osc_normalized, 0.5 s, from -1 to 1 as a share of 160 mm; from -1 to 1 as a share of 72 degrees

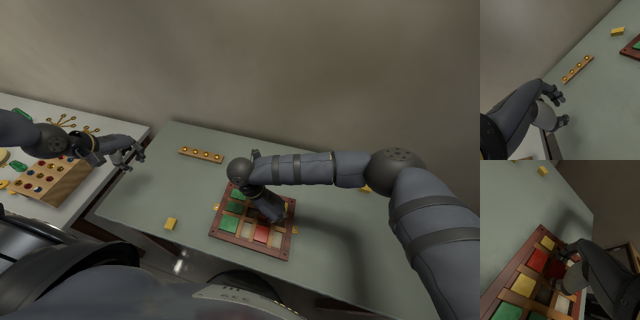R 364 -2 42, -10 6 -99, -3 -100 -5, 37, tips 14 20 124, 24 72 125, 6 72 125, -10 42 56, -22 42 51. L 358 437 164, 0 0 -100, -99 17 0, 25, tips 15 -27 125, 24 -67 125, 6 -67 125, -10 -40 66, -21 -39 60. Base. Camera 121 21 634, 58 17 -80, 28 -96 0

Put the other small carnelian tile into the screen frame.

[-0.020, 0.017, -0.035, -0.046, -0.054, 0.001, 0.54, 0.000, 0.000, 0.000, 0.000, 0.000, 0.000, 0.000, 0.000, 0.000, 0.000, 0.000, 0.000, 0.000, 0.000, 0.000, 0.000, 0.000, 0.000, 0.000, 0.000, 0.000, 0.48, 0.000, 0.000, 0.000, 0.000, 0.000, 0.000, 0.000, 0.000, 0.000, 0.000, 0.000, 0.000, 0.000, 0.000, 0.000, 0.000, 0.000, 0.000]
